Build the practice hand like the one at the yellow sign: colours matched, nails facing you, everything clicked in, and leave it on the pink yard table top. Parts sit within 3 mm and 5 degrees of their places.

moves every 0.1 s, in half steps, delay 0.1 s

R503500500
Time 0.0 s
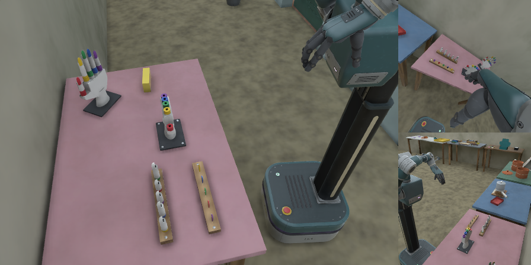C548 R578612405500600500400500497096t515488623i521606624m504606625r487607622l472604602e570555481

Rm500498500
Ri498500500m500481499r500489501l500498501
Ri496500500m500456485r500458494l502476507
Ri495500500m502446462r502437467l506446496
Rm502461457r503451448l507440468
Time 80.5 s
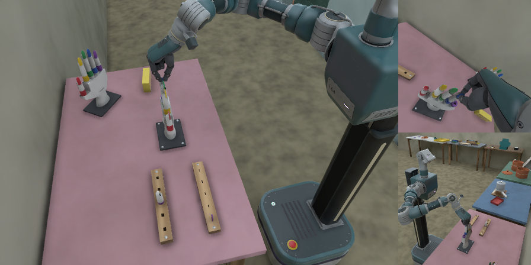C548 R466651446496600500401496486000t515539624i516553625m506545562r490543556l478542551e535621519

R504506499
R504510499
R502514499
R502520499
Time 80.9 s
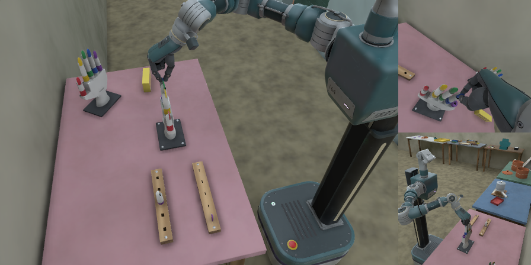C548 R467651446495600500401495486000t515539624i516553625m506545562r490543556l478542551e535621519

R502524499
R504528499t503512496i502489496
R503534500t502513496
R503538500
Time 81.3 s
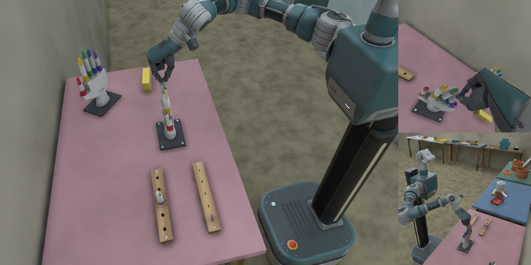C548 R466651446494600499401494486000t515539624i517552625m506545562r490543556l478542551e535622519

R503542500
R502500499500500497500
R502500499502500496500
R499502498
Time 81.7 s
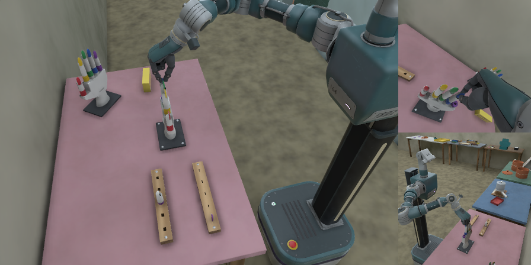C548 R466651446494600499401494486000t515539624i517553625m506545562r490543556l478542551e535622519

hold
hold
hold
R504496499502500499500
R504490499
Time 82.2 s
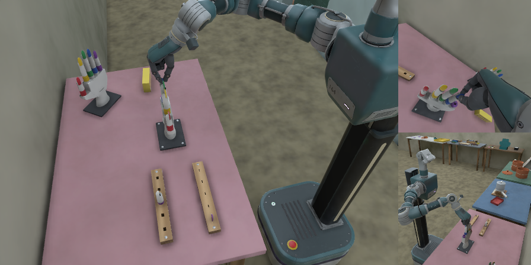C548 R466651446495600499401495486000t515539624i517552625m506545562r490543556l478542551e535622519

hold
R504492499500500500500
R504492499
hold
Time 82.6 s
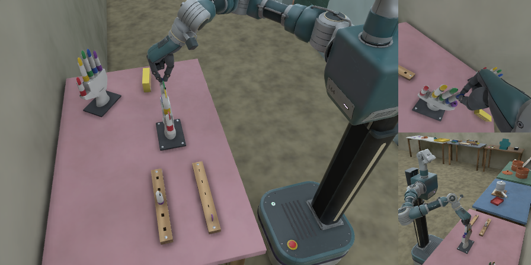C548 R466651446496600500401496486000t515539624i517553625m506545562r490543556l478542551e535622519

hold
Rt501506498i501494498
R503496500t500501500i500500501
R503498500t500499500i500501500
Rt500498500i500501499
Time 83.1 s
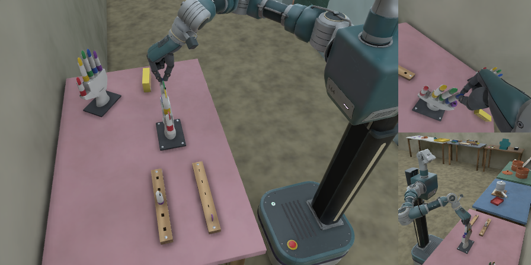C548 R466650446496600500401496486000t515538625i517555627m506545562r490543556l478542551e535621519

Rt500498500i500502499
R503498497t500497500i499504499
R504490499t500495500i498512500m500499504r500498504l501498502
R503480497t500496500i499510497m500498507r500499503l501497503
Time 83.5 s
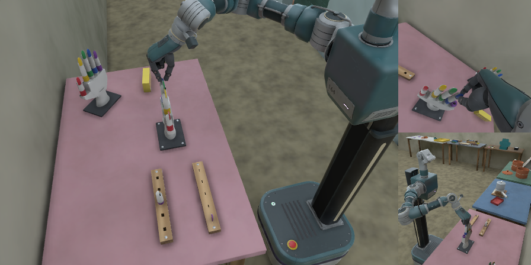C548 R466650446496600500401496486000t515535625i516555626m506545562r490543556l478541551e535621519

R503468495i499505499m500499504r500498507l500499505
R507460487i500499500m500498504r500499505l500500504
R516462466i500498501m500499504r500500504l500500502
R526472443500498500500m500499504r500500502l501500502
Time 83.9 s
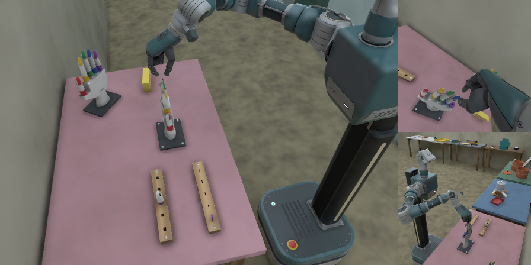C548 R468643443496600500401496486005t515532625i515562625m507542570r490541563l478539557e533619516

R536490417r500500502e469484458
R540506403501498502500m500501502l500500502
R542522396r500500501l500500502
R543530398498498501500
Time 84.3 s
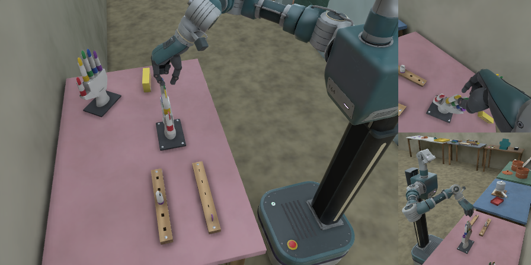C548 R473642428495600500401495485005t515532625i516562625m507543573r490541565l478539559e527617509

R545534399m500501501
R543536401e466504430
R543540401500498500500
R541542402
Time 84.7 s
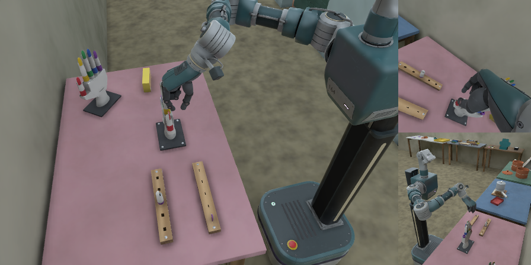C548 R481650407495600499401495484005t515532625i516561625m507544574r490541566l478539560e520618495

R541546405500498500500
R538548404498498501500
R540550406
R541552408500498500500e488524412
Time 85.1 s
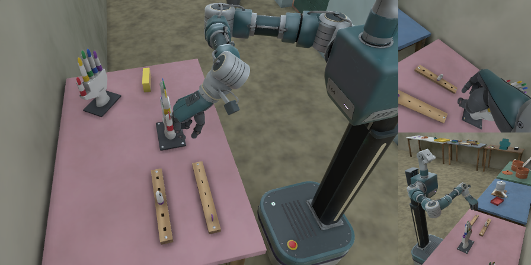C548 R489659388494600499402494482005t515532625i516561625m507544574r490541566l478539560e514621478

R539556409500498500500
R538560410498498501500
R536566414498498501500e504534419
R535570420e508530421
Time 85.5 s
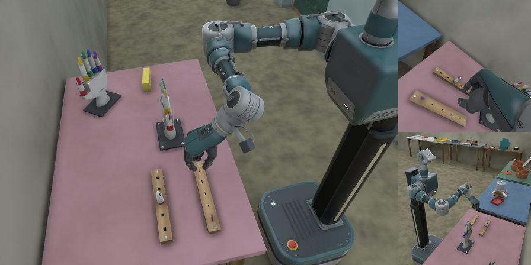C548 R496671370494600499402494481005t515532625i516561625m507544574r490541566l478539560e513627459

R532578428498498501500
R527584435
R521580452498498501500
R515574467
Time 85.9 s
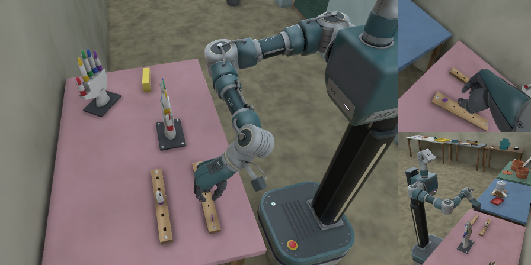C548 R501687355494600499402494480005t515532625i516561625m507544574r490541566l478539560e515634445

R509562485
R505550493e507522492
R503534500
R501522502
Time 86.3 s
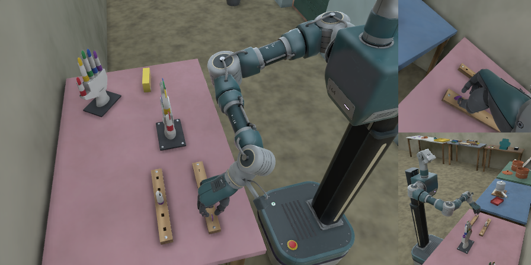C548 R503699352493600498402493480005t515532625i516561625m507544574r490541566l478539560e517642440

R501514502
R500510500
R502504499
hold
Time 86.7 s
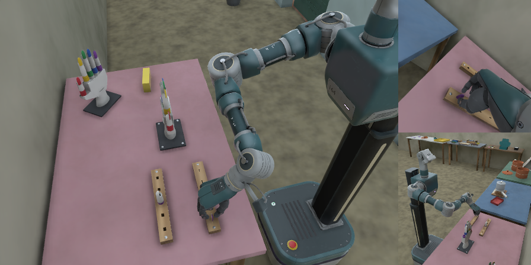C548 R503702353493600498402493480005t515532625i516561625m507544574r490541566l478539560e517643440

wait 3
R501498502t500506500i500496500
hold
Rt500506500i501495500
R501500502t500505500i501495500
